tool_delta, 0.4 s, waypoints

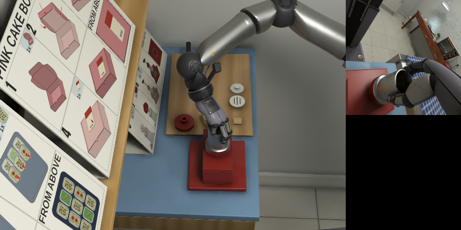R 64 1189 956, 0 100 0, 57 0 -82, 45, tips 14 11 105, 20 69 105, 5 68 105, -9 36 47. Base. Camera 1352, -3 76 65, 100 4 0

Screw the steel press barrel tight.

R500499499501500452508t500495500i500505500m500505500r500500501 B500500500
